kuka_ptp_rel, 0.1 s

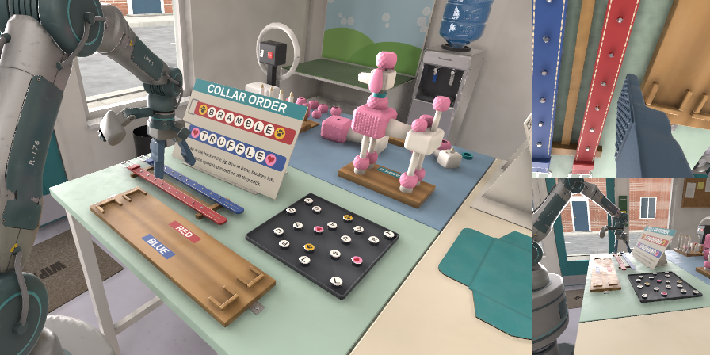R joints -32 34 89 5 63 -61, 502 318 884, -14 0 -99, -99 0 14, 90. Torso joints 67. Base. Camera 44 -446 1370, 66 56 -50, 66 -75 4

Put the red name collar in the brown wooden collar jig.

PTP_REL {A1 0.14, A2 0.31, A3 0.75, A4 0.23, A5 -1.38, A6 -0.65}
GRIP(50.0)
